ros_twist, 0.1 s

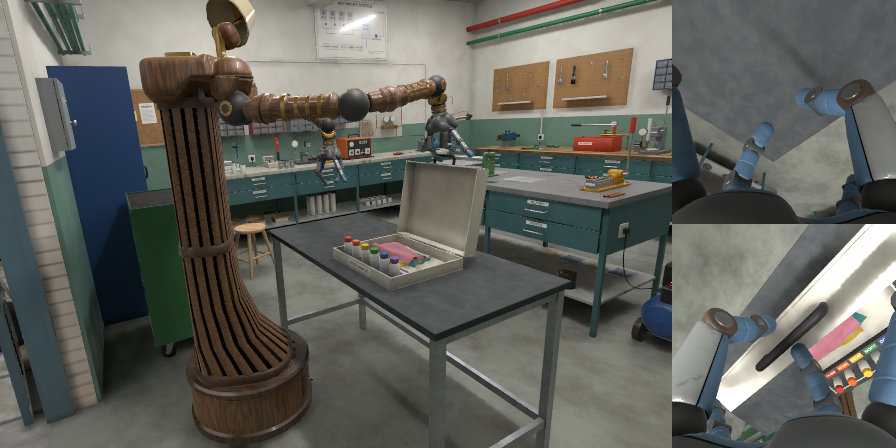R 913 -234 415, 19 7 -98, -94 -26 -20, 32, tips 0 -26 179, 146 0 158, 0 26 179, -146 0 157. L 496 231 279, 0 -1 -100, -94 -34 0, 44, tips 0 32 179, 144 0 160, 0 -32 179, -146 0 158. Base. Camera 203 -1811 590, 14 96 -26, 99 -16 -5

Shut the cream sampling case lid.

right_twist: {linear: {x: 0.001, y: 0.001, z: -0.008}, angular: {x: 0.00, y: 0.00, z: 0.00}}
right_gripper: {position: 0.032}
right_thumb: {thumb_x: 0.000, thumb_y: 0.000, thumb_z: 0.000}
right_index: {index_x: 0.000, index_y: 0.000, index_z: 0.000}
right_middle: {middle_x: 0.000, middle_y: 0.000, middle_z: 0.000}
right_ring: {ring_x: 0.000, ring_y: 0.000, ring_z: 0.000}
left_twist: {linear: {x: 0.000, y: 0.000, z: 0.000}, angular: {x: 0.00, y: 0.00, z: 0.00}}
left_gripper: {position: 0.044}
left_thumb: {thumb_x: 0.000, thumb_y: 0.000, thumb_z: 0.000}
left_index: {index_x: 0.000, index_y: 0.000, index_z: 0.000}
left_middle: {middle_x: 0.000, middle_y: 0.000, middle_z: 0.000}
left_ring: {ring_x: 0.000, ring_y: 0.000, ring_z: 0.000}
cmd_vel: {linear: {x: 0.000, y: 0.000}, angular: {z: 0.00}}
